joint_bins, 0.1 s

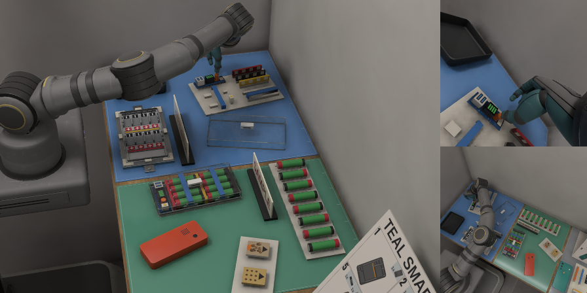R joints -159 -72 -102 65 -35 70 -67, 526 229 50, 0 0 -100, -20 98 0, 14, tips 12 21 105, 13 58 105, 6 37 62. Torso joints 469. Base. Camera 228 -1201 1043, 16 74 -66, 98 -21 1

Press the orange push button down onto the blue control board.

127 127 128 127 128 128 128 44 128 128 128 128 128 128 128 128 128 128 128 128 128
